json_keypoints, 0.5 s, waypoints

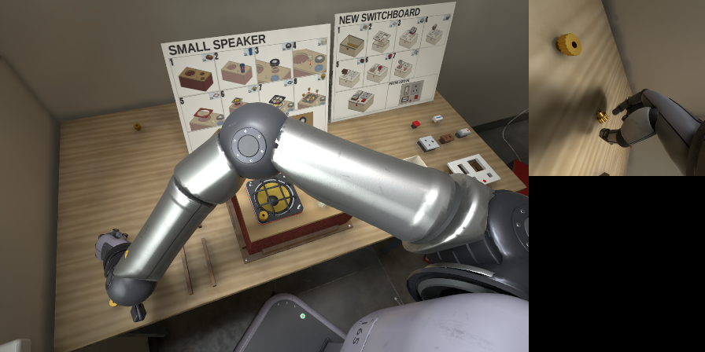R 544 59 28, 24 -51 -83, 91 42 0, 18, tips 13 18 105, 13 61 105, 5 36 62, -8 34 55. Base. Camera 245 67 630, 23 -47 -85, -82 -57 9
{"arm": {"points": [515.7, 120.5, 127.7, 527.1, 51.3, 28.4, 561.8, 67.5, 28.5], "thumb": [12.7, 17.8, 104.6], "index": [12.5, 61.0, 105.3], "middle": [5.1, 36.3, 61.8], "ring": [-8.2, 34.1, 55.3]}, "base": [0.0, 0.0, 0.000]}

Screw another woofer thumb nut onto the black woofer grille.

{"arm": {"points": [550.5, 42.1, 156.2, 530.3, 40.3, 36.3, 565.0, 56.4, 36.4], "thumb": [12.5, 17.7, 104.6], "index": [12.4, 60.2, 105.3], "middle": [5.1, 36.6, 61.6], "ring": [-8.2, 34.0, 54.9]}, "base": [-0.1, 0.1, 0.000]}
